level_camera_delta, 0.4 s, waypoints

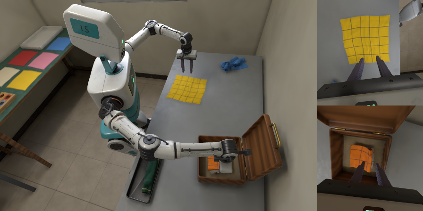R 173 949 345, 2 99 12, -13 12 -98, 40. L 74 930 1045, 0 100 -1, -95 0 30, 46. Base. Camera 1052, -11 77 62, 99 15 0

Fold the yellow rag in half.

R513454522491500501508 L500500500 B500500500
